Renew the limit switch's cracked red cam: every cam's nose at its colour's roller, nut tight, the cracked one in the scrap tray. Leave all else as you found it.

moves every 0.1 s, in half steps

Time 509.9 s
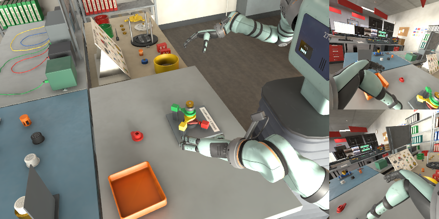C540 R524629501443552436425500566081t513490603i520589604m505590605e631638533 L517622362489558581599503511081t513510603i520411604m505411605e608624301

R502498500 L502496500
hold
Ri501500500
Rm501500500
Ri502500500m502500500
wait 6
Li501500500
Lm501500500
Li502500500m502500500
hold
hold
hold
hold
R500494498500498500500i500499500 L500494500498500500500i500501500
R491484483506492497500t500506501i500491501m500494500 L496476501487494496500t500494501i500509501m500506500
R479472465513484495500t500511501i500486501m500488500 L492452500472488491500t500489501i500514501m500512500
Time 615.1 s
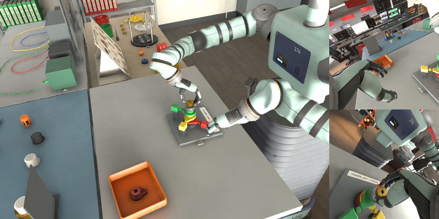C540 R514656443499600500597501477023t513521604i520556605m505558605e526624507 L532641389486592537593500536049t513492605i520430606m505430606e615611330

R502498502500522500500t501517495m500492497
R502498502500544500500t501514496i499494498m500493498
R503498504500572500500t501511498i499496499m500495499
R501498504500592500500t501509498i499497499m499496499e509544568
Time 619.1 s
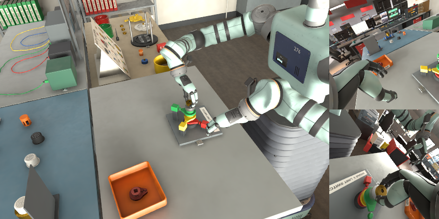C540 R514657443500600502548502412022t511524604i520558605m505559605e527631526 L532641389486592537593500536049t513492605i520430606m505430606e615611330

R502498502498618500500t505522493i498488497m500488496e512508563
R500498502498616500500t504517495i499491498m500491498
R500498502500616500500t504513496i499493498m500494498e499486516
R502498502500616500500t503509498i499495499m500495499
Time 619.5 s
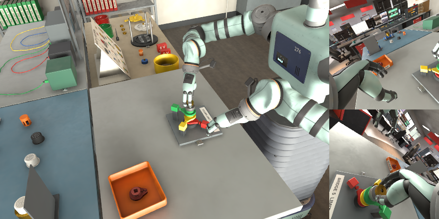C540 R514657443501600501452501412023t512523604i521558605m505558605e529630535 L532641389486592537593500536049t513492605i520430606m505430606e615611330

R502498502500616502500t502506499i499496499m500497499
R502498502500616500500t501505499i499496499
R502498502500618500500i499495499
R502498502500614500500t500505499i499496499m500498499
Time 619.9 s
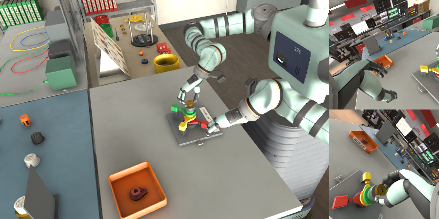C540 R514657443501600500404501471024t513522604i521559605m505558605e525620523 L532641389486592537593500536049t513492605i520430606m505430606e614611330

R500496502500592502500t500502500i500499500m500499500
R500496502500562502500t500499500i500501500m500501500
R500496502500512500500t501499500i500502500m500502500e500498488
R501498504500462500500t501499500i500502500m500503500
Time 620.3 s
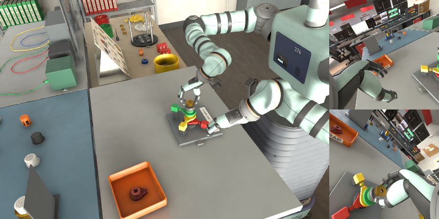C540 R514656442501600500401500514027t512520605i521560605m505559605e524610513 L532641389486592537593500536049t513492605i520430606m505430606e614611330

R501498506500420498500t501498500i500503500m500503500
R501498504498396498500t500497500m500503500
R501498504498386500500m500501500
R501496504498382500500t500497500
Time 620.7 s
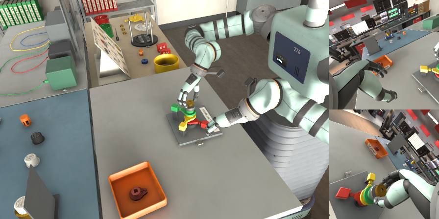C540 R514657443501600502423502436032t513518605i521562605m505562605e526626528 L532641389486592537593500536049t513492605i520430606m505430606e614611330

R500496502496382501500
R500496500496384501500i499500500
R500496500496384501500e507520495
R500496500498384498500
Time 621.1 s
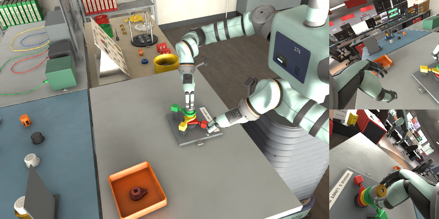C540 R514657443500600502501502400034t513516605i520563605m505562605e529632534 L532641389486592537593500536049t513492605i520430606m505430606e615611330

R500496500498384498500
R500496500498384498500e486492427
R502496500498384500500
R504496499498388500500t500503500i500498500m501498500
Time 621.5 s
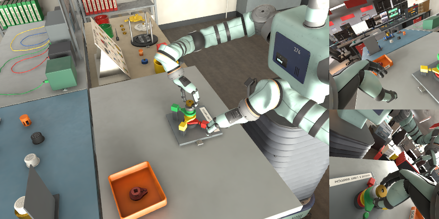C540 R513657443500600500578500438034t513516605i520563605m505562605e526630520 L532641389486592537593500536049t513492605i520430606m505430606e614611330

R504494501500408500500t500505500i500495500m501496500
R502496502500434502500t500505500
R502496502500464502500t500505499i500498500m500498500
Rt501519494i499492498m499492497
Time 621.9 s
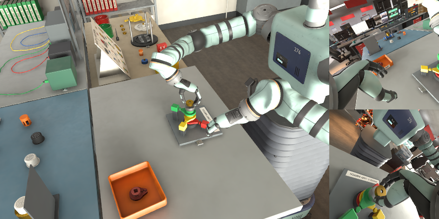C540 R514656442500600500597500475026t513520604i520559605m506559605e525623508 L532641389486592537593500536049t513492605i520430606m505430606e615611330

Rt503532487i498485495m499486494
Rt504532486i498484495m499485494
R503496504500504502500t504529488
R503496504500526502500t503526490i498486496m500487496
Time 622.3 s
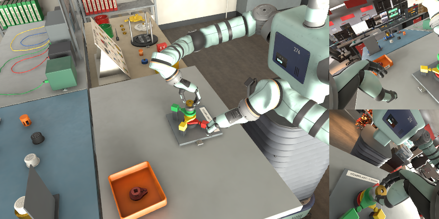C540 R513657442499600500596501471022t513523604i520557605m505557604e525623508 L532641389486592537593500536049t513492605i520430606m505430606e615611330

R503496504500552500500t503522492i499489497m500490497
R503498504500580500500t502517495i499492498m500493498
R503498504500604500500t502512497i499494499m500495499e511540579
R503498504500616500500t501509498i499496499m501497499
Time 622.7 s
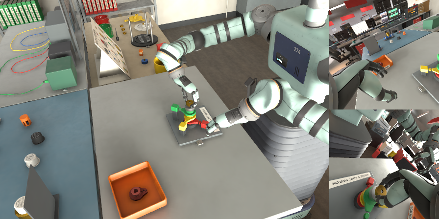C540 R514657443499600501566501425023t512522604i520558605m505557605e527630521 L532641389486592537593500536049t513492605i520430606m505430606e615611330

R501498504500616500500t501506498i499497499m501498499
R501498504500616500500t501504499i499498499m500498499e512506561
R501500504500616500500i499497499m500497499
R502500502500616500500t502509498i499494499m500494499e500486518
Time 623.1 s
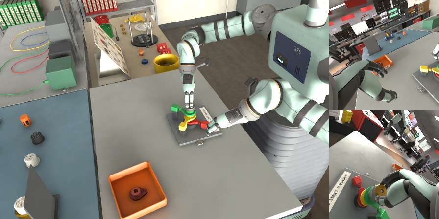C540 R514657443500600502484502401025t512522604i520559605m505559605e529631535 L532641389486592537593500536049t513492605i520430606m505430606e615611330

R502498502500616502500t502517495i499490498m500491497
R501498504500618502500t503525491i498486496m499487495
R502498502500618500500t503524492
R502498502500618502500t503521493i498487497m499489496
